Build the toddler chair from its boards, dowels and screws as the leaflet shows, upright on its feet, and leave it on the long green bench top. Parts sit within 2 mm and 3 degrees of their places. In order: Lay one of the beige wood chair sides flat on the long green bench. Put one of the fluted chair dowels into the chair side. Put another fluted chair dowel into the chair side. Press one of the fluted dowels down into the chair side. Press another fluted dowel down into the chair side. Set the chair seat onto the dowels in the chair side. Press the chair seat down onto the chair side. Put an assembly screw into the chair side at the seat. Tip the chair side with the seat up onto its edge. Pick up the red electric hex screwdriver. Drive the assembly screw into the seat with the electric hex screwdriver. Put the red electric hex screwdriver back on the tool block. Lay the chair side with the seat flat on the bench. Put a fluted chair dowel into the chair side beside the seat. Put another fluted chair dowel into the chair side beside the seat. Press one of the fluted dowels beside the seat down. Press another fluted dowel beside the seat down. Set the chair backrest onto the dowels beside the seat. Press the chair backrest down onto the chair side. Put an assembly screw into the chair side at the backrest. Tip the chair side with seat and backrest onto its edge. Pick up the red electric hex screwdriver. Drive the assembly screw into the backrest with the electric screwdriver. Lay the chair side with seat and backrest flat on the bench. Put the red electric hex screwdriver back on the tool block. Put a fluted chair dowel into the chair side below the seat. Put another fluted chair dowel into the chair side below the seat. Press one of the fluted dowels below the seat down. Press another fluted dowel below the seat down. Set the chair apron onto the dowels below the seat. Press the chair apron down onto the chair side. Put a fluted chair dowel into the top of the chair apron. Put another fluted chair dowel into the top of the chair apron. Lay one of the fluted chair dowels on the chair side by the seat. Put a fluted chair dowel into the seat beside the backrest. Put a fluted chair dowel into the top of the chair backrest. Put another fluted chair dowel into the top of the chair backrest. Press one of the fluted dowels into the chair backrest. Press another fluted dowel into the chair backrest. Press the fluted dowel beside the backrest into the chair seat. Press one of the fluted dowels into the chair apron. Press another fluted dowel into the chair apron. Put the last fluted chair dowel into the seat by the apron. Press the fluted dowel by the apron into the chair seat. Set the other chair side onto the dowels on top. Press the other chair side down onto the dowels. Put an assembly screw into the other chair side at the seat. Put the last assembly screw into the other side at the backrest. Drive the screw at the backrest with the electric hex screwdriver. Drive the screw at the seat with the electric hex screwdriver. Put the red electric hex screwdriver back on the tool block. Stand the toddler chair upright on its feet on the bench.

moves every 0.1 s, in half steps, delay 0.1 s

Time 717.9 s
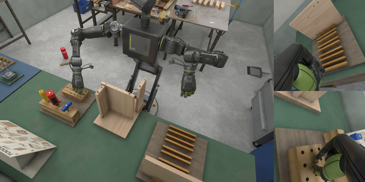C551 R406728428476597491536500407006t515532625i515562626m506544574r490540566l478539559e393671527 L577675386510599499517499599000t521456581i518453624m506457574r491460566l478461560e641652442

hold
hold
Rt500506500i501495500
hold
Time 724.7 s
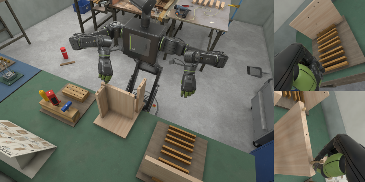C551 R463668402476597491536500407000t515537625i516555626m506545563r490543556l478542551e410651471 L577675386510599499517499599000t521456581i518453624m506457574r491460566l478461560e641652442

Rt502509497i501493497
Rt501503499i501498499
Rt500499500i500501500
R499504504t500497500i500503500
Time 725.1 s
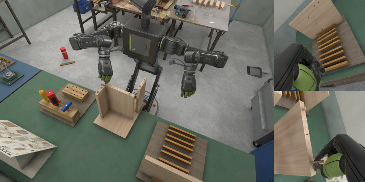C551 R463669402476597491536500407000t515537625i516556625m506545563r490543556l478542551e410652471 L577675386510599499517499599000t521456581i518453624m506457574r491460566l478461560e641652442

Rt500495500i499505500
Rt501494500i499507500m500499505r500499502l501498502
Rt500496500i499504500m500499504r500498506l500499503
Rt500499500m500499508r500499505l501498505
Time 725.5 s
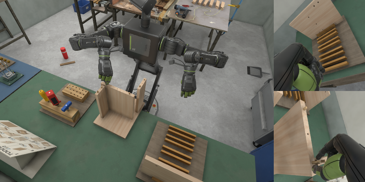C551 R463670402476597491536501407007t515531625i516562625m507544565r490542558l478541552e410652471 L577675386510599499517499599000t521456581i518453624m506457574r491460566l478461560e641652442

R499494504
R499484504m500501504r500500502l500500502
R499472502m500500502r500500502l500500502e503480497
R499466502m500500502r500500502e503478497
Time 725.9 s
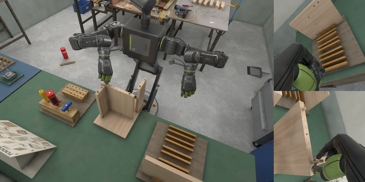C551 R463668402476597491536501407007t515531625i515563625m507544572r490541563l478540556e410651471 L577675386510599499517499599000t521456581i518453624m506457574r491460566l478461560e641652442

R499468502r500500502e503482497
R499482504m500500502l500500502e503486499
R499492504r500499501e503496497
Rr500499501l501500501e500500500
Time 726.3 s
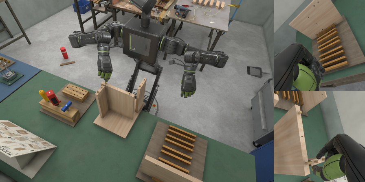C551 R463663402476597491536501407007t515531625i515563625m507543574r490541565l478539559e411647471 L577675386510599499517499599000t521456581i518453624m506457574r491460566l478461560e641652442

Rr500499501
hold
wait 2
R501478503
R503462503
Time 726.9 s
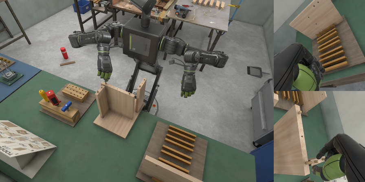C551 R463663402476597491536500407007t515531625i515563625m507543574r490540566l479539559e411647471 L577675386510599499517499599000t521456581i518453624m506457574r491460566l478461560e641652442

R504470506
hold
hold
hold
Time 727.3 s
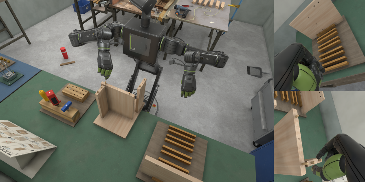C551 R464657403476597491536500407007t515531625i515563625m507543574r490540566l479539559e412644470 L577675386510599499517499599000t521456581i518453624m506457574r491460566l478461560e641652442

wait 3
R497500503
hold
R499498504
hold
Rt501500500
Rt515506499i500511501m499501503r500500501
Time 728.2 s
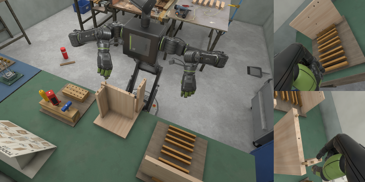C551 R463658403476597491536500407007t515531625i515563625m507543574r490540566l479539559e412644470 L577675386510599499517499599000t521456581i518453624m506457574r491460566l478461560e641652442

Rt539523491i500538498m498511532r500500517l500499506
Rt548540476i506563485m496554551r496527548l497506528
Rt533552462i509560476m497598527r493579545l487540544
Rt502553457i509540475m500595492r493597513l477574524
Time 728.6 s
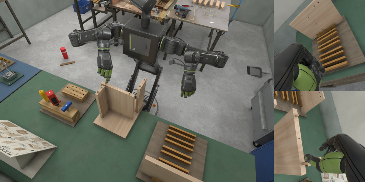C551 R463658403476597491536500407013t554552616i516602623m504557611r490542590l481539570e412644470 L577675386510599499517499599000t521456581i518453624m506457574r491460566l478461560e641652442

Rt490534471i506517486r497573483l484573496
Rt490513491i503504496m502511492r500525487l496541483
Rt497498503i498494507m500492506r500503498l502509493
Rt497485511i492464524m499456520r501478513l502495504
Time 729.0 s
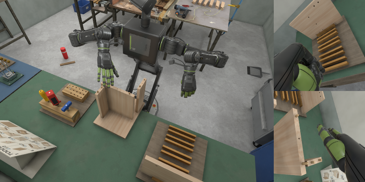C551 R463658403476597491536500407028t560602574i526641600m504650605r483639603l459617591e412644470 L577675386510599499517499599000t521456581i518453624m506457574r491460566l478461560e641652442

Rt489472513i491432527m500413502r504428510l506463515
Rt477461507i494426515m502411465r507408474l514430497
Rt469458495i500444501m503445454r505434452l516433466
Rt478470493i502473496m502484470r503476455l505462460
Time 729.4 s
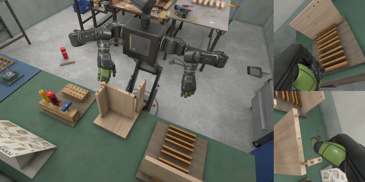C551 R463658403476597491536500407000t546575589i516576629m504560609r487564611l473576603e412644470 L577675386510599499517499599000t521456581i518453624m506457574r491460566l478461560e641652442

Rt487484494i501491498r501497480l504493474
Rt494495498i500497499m500499494l503500493
R499498504499502497500t497497499i500497499m500500495l501500496
R496498505494502487500
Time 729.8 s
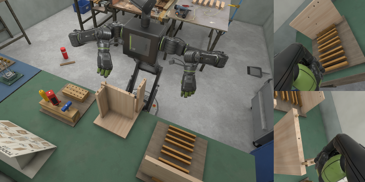C551 R463658403476597491536500407000t523546581i517550625m506544578r490540567l476539562e412644470 L577675386510599499517499599000t521456581i518453624m506457574r491460566l478461560e641652442

R493500508489502474500t499499499
R490500509485502468500
R489500511485504468500
R492502510485504468500
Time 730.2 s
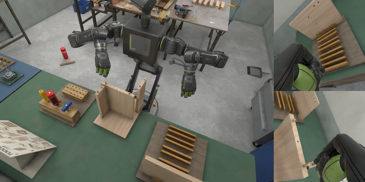C551 R463658403491598485533488406000t521544580i517547624m506544575r490540566l478539560e407650475 L577675386510599499517499599000t521456581i518453624m506457574r491460566l478461560e641652442

R494506509485502468500
R494518509487502473500
R494526509489502478500
R496520505493502486500
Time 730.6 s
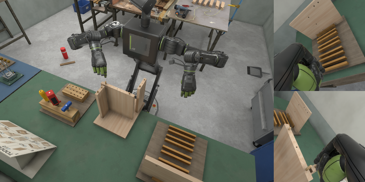C551 R462659404510596475527473408000t521544580i517547624m506544575r490540566l478539560e402660483 L577675386510599499517499599000t521456581i518453624m506457574r491460566l478461560e641652442

R497506503498500495500
hold
R501498503
hold
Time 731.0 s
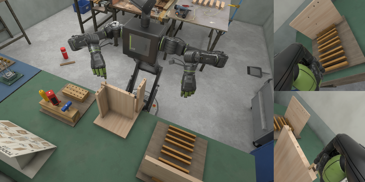C551 R462663404518594471524467409000t521544580i518547624m506544575r490540566l478539560e401664486 L577675386510599499517499599000t521456581i518453624m506457574r491460566l478461560e641652442

hold
R497502501
R496506499
R495510496
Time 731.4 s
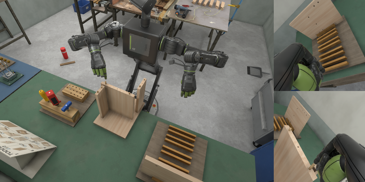C551 R462663404518594471524468409000t521544580i518547624m506544575r490540566l478539560e401664486 L577675386510599499517499599000t521456581i518453624m506457574r491460566l478461560e641652442

R498508495
R499504497
hold
hold
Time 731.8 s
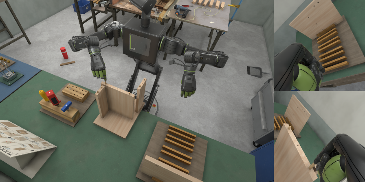C551 R462665403518594471524468409000t521544580i518547624m506544575r490540566l478539560e401666486 L577675386510599499517499599000t521456581i518453624m506457574r491460566l478461560e641652442

hold
R499506504
R497514503
R497520503
R499524504i500498500
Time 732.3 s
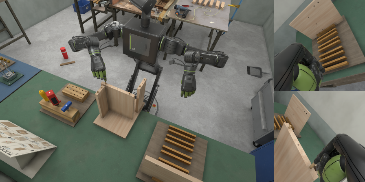C551 R462666403518594471524467409000t521544580i517547624m506544575r490540566l478539560e401666487 L577675386510599499517499599000t521456581i518453624m506457574r491460566l478461560e641652442

R499530504
R499536504i500499500
Ri500501500
R497530501
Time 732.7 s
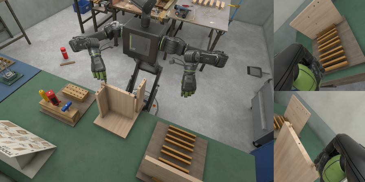C551 R462668403518593469524466409000t521544580i517548624m506544575r490540566l478539560e401668488 L577675386510599499517499599000t521456581i518453624m506457574r491460566l478461560e641652442

Ri500499500
Ri500497499
hold
R496532499i500498499
R496538500
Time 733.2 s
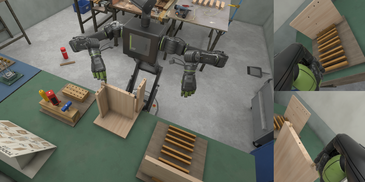C551 R462669403518593469524465409000t521544580i517549625m506544575r490540566l478539560e401669488 L577675386510599499517499599000t521456581i518453624m506457574r491460566l478461560e641652442

R497542501i500497499
R497542501i500498500
R496500499500500500500i500497499
Ri501495498
